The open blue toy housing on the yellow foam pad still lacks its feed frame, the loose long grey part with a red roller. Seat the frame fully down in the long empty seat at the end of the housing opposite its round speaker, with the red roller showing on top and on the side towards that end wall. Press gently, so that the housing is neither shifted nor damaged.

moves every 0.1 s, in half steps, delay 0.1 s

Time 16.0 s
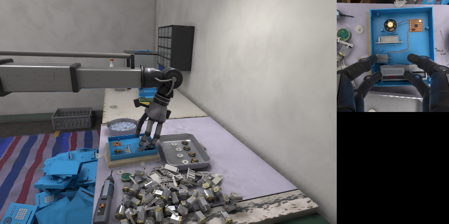C521 R481591407464592487468501595052t518466647i518534647m482528648r482471649e479534410

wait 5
R500498500
R500496500
hold
hold
hold
Rm500508500r500497500
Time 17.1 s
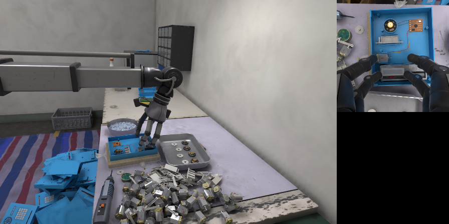C521 R481590407464592487468501595052t518466647i518534647m482528648r482471649e479533410

Rm500511500r500496500
Rm500511500r500494500
Rm500506499r500497499
Rm500499499r500500499
Rm500496499r500501499
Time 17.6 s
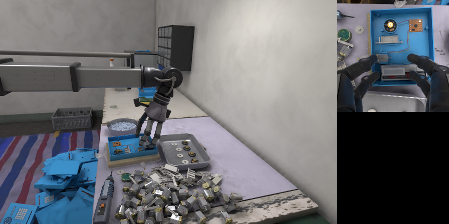C521 R481590407464592487468501595052t518466647i518534647m482539648r482466648e479533410

Rm500496499r500501499
hold
Rr500500499
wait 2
R500496500
R500484500e500484500
R500468500e500468500
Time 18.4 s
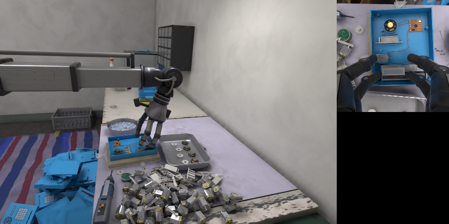C521 R481590407464592487468501595052t518466647i518534647m482535647r482468647e479532410

R500452500e504458501
R500442500e508454502
R500440500e508454502
R500444500e504454501
R500446500e502454501
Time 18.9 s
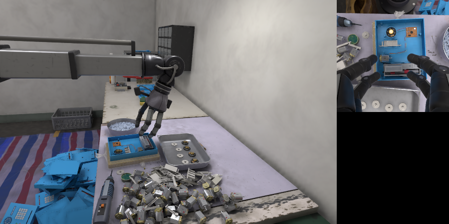C521 R481578407462592486468501595052t518466647i518534647m482535647r482467647e480520410

R500454500e496454499
R500470500e494466498
R500488500
hold
hold
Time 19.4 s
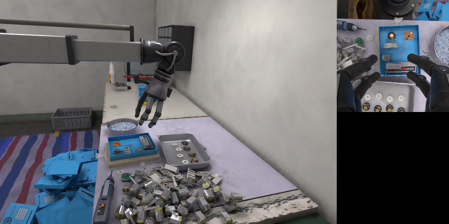C521 R481570407464592487468501595052t518466647i518534647m482535647r482467647e479513410

hold
hold
hold
hold
hold
